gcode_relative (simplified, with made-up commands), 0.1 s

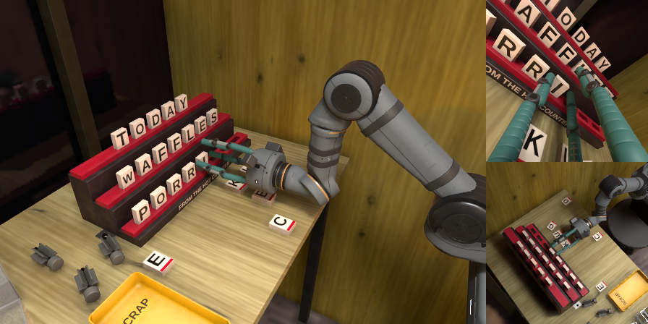R 782 15 84, 100 0 -3, 3 -2 100, 50. Base. Camera 323 637 571, 41 -72 -55, -87 -50 0

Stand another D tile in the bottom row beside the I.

G91 G1 X-7.1 Y-1.4 Z4.0 A0.2 B3.2 C-1.6 S50.3
